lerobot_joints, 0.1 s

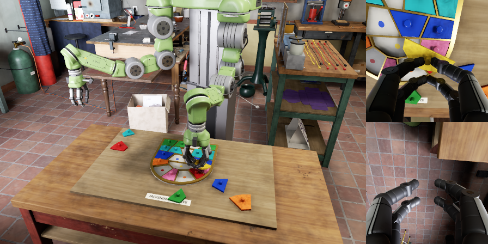R joints 36 -5 73 49 110 159 49, 440 -459 107, 0 0 -100, 90 44 0, 26, tips 18 -21 146, 18 21 147, -18 21 146, -18 -21 146. L joints 11 -13 83 39 52 -138 -27, 508 283 71, 0 1 -100, -37 93 1, 8, tips 18 12 146, 18 -11 146, -18 -5 144, -18 6 144. Torso joints 747. Base. Camera 1224 714 716, -72 -49 -49, -56 83 -1
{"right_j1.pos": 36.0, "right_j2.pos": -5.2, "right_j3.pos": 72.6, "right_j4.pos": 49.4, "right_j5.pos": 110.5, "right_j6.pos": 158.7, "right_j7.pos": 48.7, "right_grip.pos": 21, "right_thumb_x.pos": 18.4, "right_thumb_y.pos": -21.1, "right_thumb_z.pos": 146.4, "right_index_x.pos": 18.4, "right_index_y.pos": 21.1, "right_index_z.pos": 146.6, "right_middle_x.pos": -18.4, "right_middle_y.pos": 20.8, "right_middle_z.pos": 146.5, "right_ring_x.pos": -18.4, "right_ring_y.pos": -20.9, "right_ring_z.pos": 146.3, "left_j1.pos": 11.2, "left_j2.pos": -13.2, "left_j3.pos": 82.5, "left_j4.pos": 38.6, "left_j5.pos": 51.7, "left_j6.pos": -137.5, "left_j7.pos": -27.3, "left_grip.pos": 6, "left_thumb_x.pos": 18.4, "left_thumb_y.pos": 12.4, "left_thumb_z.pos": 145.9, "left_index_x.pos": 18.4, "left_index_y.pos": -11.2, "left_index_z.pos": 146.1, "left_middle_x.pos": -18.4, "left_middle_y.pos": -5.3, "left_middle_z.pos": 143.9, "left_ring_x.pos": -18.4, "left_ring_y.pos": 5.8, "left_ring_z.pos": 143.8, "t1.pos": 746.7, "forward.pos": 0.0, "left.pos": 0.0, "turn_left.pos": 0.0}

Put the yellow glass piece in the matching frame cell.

{"right_j1.pos": 36.0, "right_j2.pos": -5.2, "right_j3.pos": 72.6, "right_j4.pos": 49.4, "right_j5.pos": 110.5, "right_j6.pos": 158.7, "right_j7.pos": 48.7, "right_grip.pos": 21, "right_thumb_x.pos": 18.4, "right_thumb_y.pos": -21.8, "right_thumb_z.pos": 146.4, "right_index_x.pos": 18.4, "right_index_y.pos": 21.8, "right_index_z.pos": 146.5, "right_middle_x.pos": -18.4, "right_middle_y.pos": 20.1, "right_middle_z.pos": 146.3, "right_ring_x.pos": -18.4, "right_ring_y.pos": -20.6, "right_ring_z.pos": 146.4, "left_j1.pos": 5.3, "left_j2.pos": -14.1, "left_j3.pos": 85.2, "left_j4.pos": 34.5, "left_j5.pos": 49.3, "left_j6.pos": -133.5, "left_j7.pos": -8.6, "left_grip.pos": 0, "left_thumb_x.pos": 18.4, "left_thumb_y.pos": 0.0, "left_thumb_z.pos": 140.4, "left_index_x.pos": 18.4, "left_index_y.pos": 7.0, "left_index_z.pos": 137.3, "left_middle_x.pos": -18.4, "left_middle_y.pos": 7.4, "left_middle_z.pos": 138.0, "left_ring_x.pos": -18.4, "left_ring_y.pos": -6.0, "left_ring_z.pos": 138.1, "t1.pos": 746.7, "forward.pos": 0.0, "left.pos": -0.1, "turn_left.pos": 0.0}
